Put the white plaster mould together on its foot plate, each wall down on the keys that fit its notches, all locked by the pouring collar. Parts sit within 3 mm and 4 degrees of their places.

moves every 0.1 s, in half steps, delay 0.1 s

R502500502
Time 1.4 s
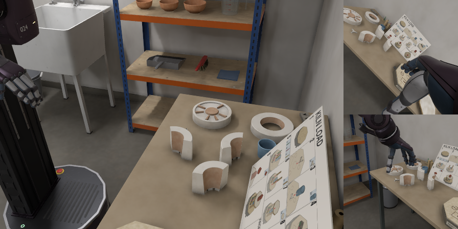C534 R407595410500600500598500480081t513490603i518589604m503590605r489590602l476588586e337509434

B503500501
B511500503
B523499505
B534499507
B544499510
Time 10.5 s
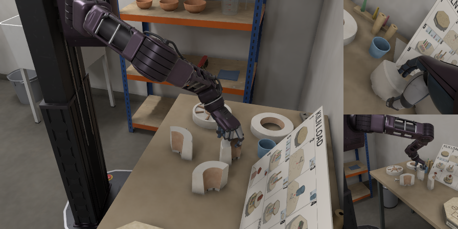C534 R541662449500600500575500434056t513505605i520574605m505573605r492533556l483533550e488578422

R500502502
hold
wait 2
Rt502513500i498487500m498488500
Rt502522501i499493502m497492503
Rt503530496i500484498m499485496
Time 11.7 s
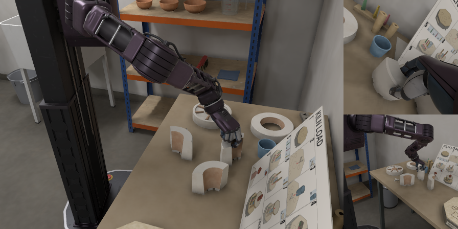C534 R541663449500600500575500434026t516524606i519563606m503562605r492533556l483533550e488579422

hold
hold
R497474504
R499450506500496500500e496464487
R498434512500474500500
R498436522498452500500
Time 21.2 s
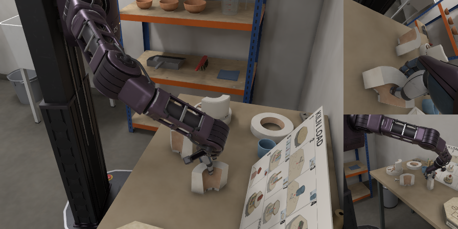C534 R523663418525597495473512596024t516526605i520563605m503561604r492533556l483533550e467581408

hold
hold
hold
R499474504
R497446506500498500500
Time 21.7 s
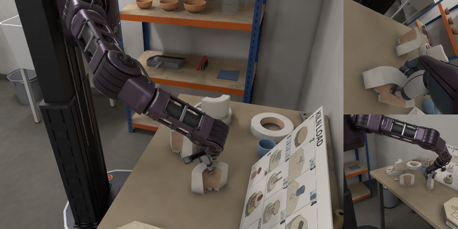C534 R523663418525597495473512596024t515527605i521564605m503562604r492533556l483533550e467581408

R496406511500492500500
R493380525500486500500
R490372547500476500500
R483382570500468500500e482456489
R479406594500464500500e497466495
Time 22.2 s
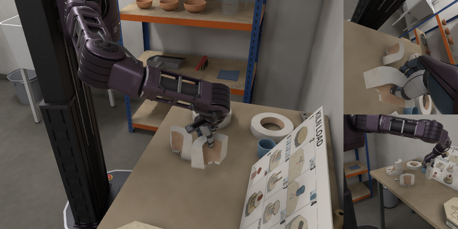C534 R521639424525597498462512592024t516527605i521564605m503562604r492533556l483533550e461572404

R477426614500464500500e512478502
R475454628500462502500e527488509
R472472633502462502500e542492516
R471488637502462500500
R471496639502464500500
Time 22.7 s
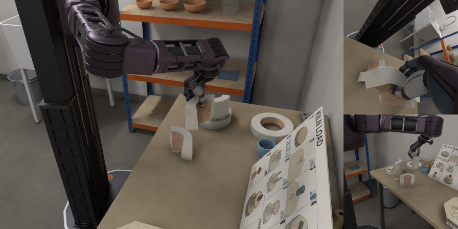C534 R516626452525597505436512576024t516527605i521564605m503562604r492533556l483533550e464566405

R471498639502464500500
R473498637500464500500e584504552
R473500637500464500500e590502563
R475504638502464500500e594506578
R484516635502464500500e595514594
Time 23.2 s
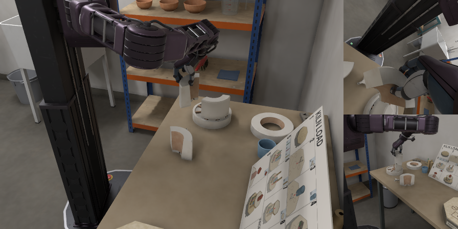C534 R509626486522597512416513553024t516527605i521564605m503562604r492533556l483533550e483567416

R497532631502464500500
R519560611500468500500
R537582586500472500500
R548588549
R547580521502492500500
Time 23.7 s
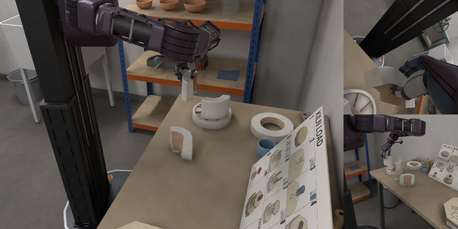C534 R513639512517597517405512529024t516527605i521564605m503562604r492533556l483533550e502575440

R538560503e505534529
R527540497e503516517
R515520497
hold
hold
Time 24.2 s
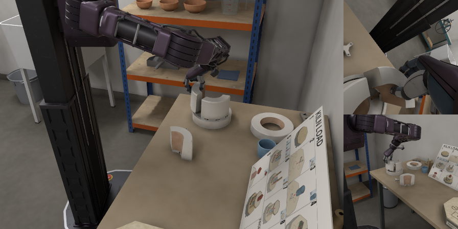C534 R520651513516597519404511527024t516526605i521564605m503562604r492533556l483533550e505583448

hold
hold
R502498502498502498500
R506500501496502497500
R508502501497502495500
R508502499495502495500
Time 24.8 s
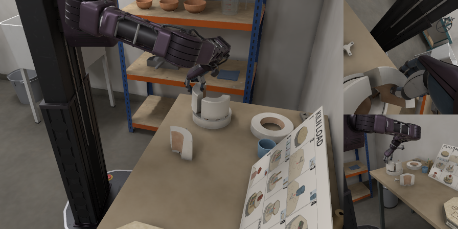C534 R521651513518597517405513528024t516526605i521564605m503562604r492533556l483533550e505583449

R508502499
R508502499494502497500
R506504501
R506504501496500497500
R504506501
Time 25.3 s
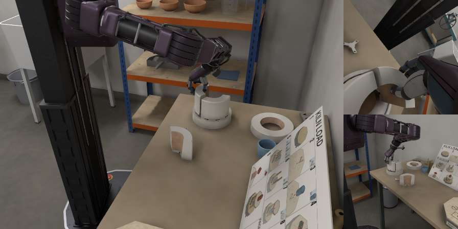C534 R524652512521597514405516528024t516526605i521564605m503562604r492533556l483533550e505583450

R502506500
R500508502
R498508502
R498510502
R498508502
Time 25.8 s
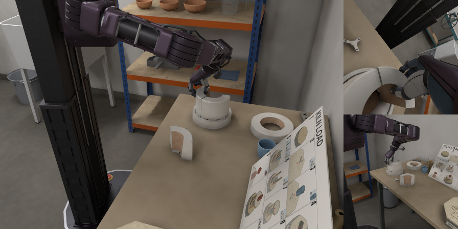C534 R525655512521597513405517528024t516526605i521564605m503562604r492533556l483533550e505584451

R500504502
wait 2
R500504502t501525491i499489498m501489497
Rt500509498i500496500m500496499
Rt500499500i500501500m500501500
R500502502t500497500i500503500m499503500
Rt500496499i500505500m499505500
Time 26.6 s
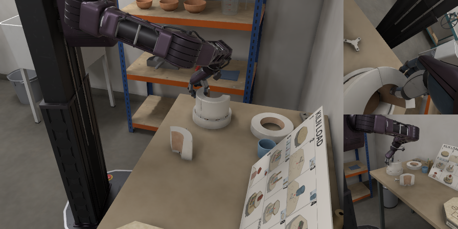C534 R525655512521597514405517528026t516525606i521564605m503562604r492533556l483533550e505585451

Rt499477498i500517500m501518501
Rt498480499i500514500m502515501
Rt498486499i499505500m503507501
Ri499495500m502496501
R498486502t499500500m501495500
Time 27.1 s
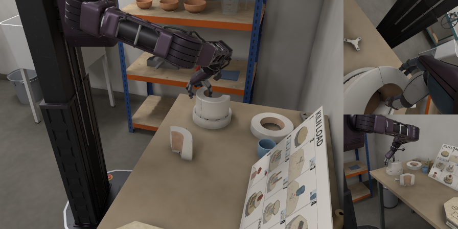C534 R525656512521597513405517528062t514505605i520579605m504578605r492533556l483533550e505585451

R498464502
R494442491498508500500
R485430469498520500500e489452447
R480438454498534502500
R479460449497548504500
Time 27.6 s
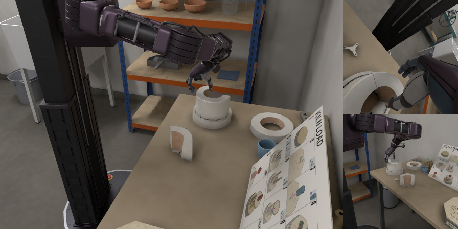C534 R524646509522597511407517533057t513505605i520574606m505573605r492533556l483533550e504579446

R480482454497558506500
R482490454497562506500
R482492454497562506500e456486437
R482494454497562506500e454480439
R480496454497562506500
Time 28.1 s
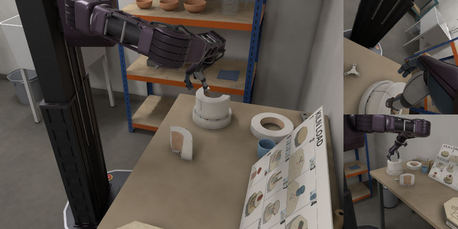C534 R519640496521598499432516571057t513505605i520574606m505573605r492533556l483533550e495574429

R482498454499562504500
R482498452499562504500
R482500452499562506500
R482500452501562506500
R482502454501560506500
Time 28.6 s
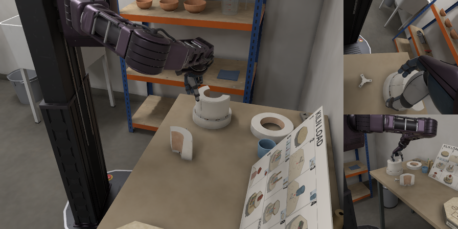C534 R515640484513598488477515596057t513505605i520574606m505573605r492533556l483533550e483571416

R482502452501560506500
R482504452501562506500
R484506452503562505500
R484510452503562505500
R484514452503562505500
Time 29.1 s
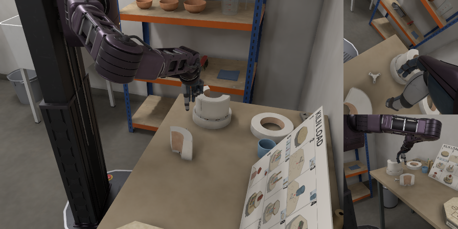C534 R510641472501599486527513595057t513505605i520574606m505573605r492533556l483533550e468571407

R484518454503562505500
R485522459504556503500
R486530463504550503500
R489536472502536500500
R493536482500520500500
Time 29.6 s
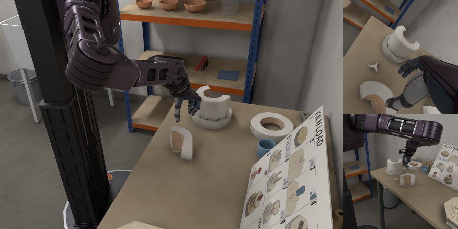C534 R506646461492599491569512572057t513505605i520574606m505573605r492533556l483533550e455572402

R497528493500508500500
hold
hold
R500500502
hold
R500504502
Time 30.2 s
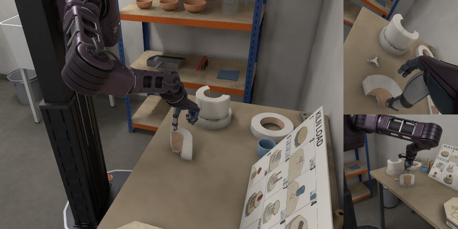C534 R506652458491599492575512565057t513505605i520574606m505573605r492533556l483533550e453574402

R502518500e513500504
R504534501e515508505
R504544501e517516507
R500546502
R500538502
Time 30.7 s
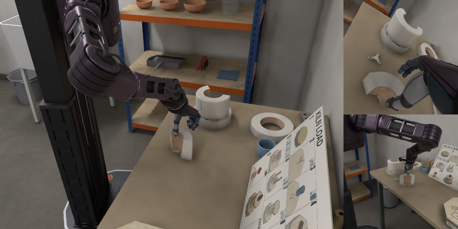C534 R506658458491599492575512565057t513505605i520574606m505573605r492533556l483533550e456576403

R500526502
R500512502
hold
hold
Rt500506500i498494500m498494500
Rt502519500i498488500m498490501
